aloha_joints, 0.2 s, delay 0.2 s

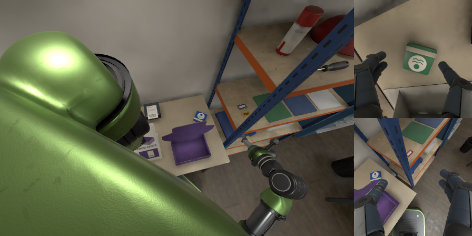R joints -7 -17 141 39 -81 84, 462 -109 370, 70 6 -71, 9 -100 0, 110, tips 0 -64 146, 12 63 147, -12 63 147. L joints 81 12 72 22 -106 43, 181 648 80, -5 16 -99, 53 -83 -16, 109, tips 0 64 145, 12 -63 146, -12 -62 146. Torso joints 817. Base. Head 41 62. Camera 80 44 984, 35 31 -88, 66 -75 0
[1.408, 0.218, 1.260, 0.392, -1.850, 0.749, 0.87, 0.000, 0.064, 0.145, 0.012, -0.063, 0.146, -0.012, -0.062, 0.146, -0.119, -0.298, 2.461, 0.684, -1.408, 1.463, 0.87, 0.000, -0.064, 0.146, 0.012, 0.063, 0.147, -0.012, 0.063, 0.147, 0.817, 0.000, 0.000, 0.000, 0.723, 1.082]

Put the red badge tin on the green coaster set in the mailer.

[1.464, 0.332, 0.911, 0.386, -1.822, 0.507, 0.87, 0.000, 0.064, 0.145, 0.012, -0.063, 0.146, -0.012, -0.063, 0.146, -0.117, -0.298, 2.461, 0.686, -1.409, 1.461, 0.87, 0.000, -0.064, 0.146, 0.012, 0.063, 0.147, -0.012, 0.063, 0.147, 0.817, 0.000, 0.000, 0.000, 0.722, 1.081]
